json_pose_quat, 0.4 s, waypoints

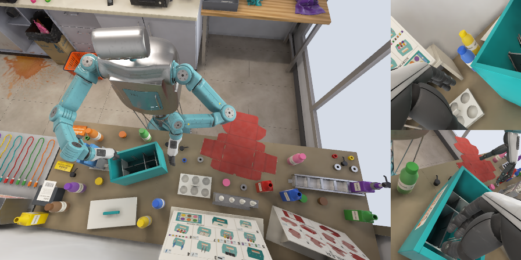R 488 -111 262, 5 -18 -98, -26 95 -19, 16, tips 15 31 125, 21 62 126, 4 62 125. L 420 220 236, 0 0 -100, -100 0 0, 96, tips 15 12 123, 21 -106 124, 4 -106 125. Base. Camera 661 376 1205, -38 -5 -93, -12 99 -1
{"right": {"position": [0.488, -0.111, 0.262], "rotation": [0.012, -0.133, 0.987, -0.093], "gripper": 0.016, "thumb": [0.015, 0.031, 0.125], "index": [0.021, 0.062, 0.126], "middle": [0.004, 0.062, 0.125]}, "left": {"position": [0.420, 0.220, 0.236], "rotation": [0.001, 0.707, -0.707, 0.000], "gripper": 0.096, "thumb": [0.015, 0.012, 0.123], "index": [0.021, -0.106, 0.124], "middle": [0.004, -0.106, 0.125]}, "base": [0.000, 0.000, 0.000]}

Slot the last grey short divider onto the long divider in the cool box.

{"right": {"position": [0.486, -0.230, 0.239], "rotation": [0.009, -0.064, 0.986, -0.156], "index": [0.022, 0.062, 0.125]}, "left": {"rotation": [0.000, 0.707, -0.707, 0.000]}}
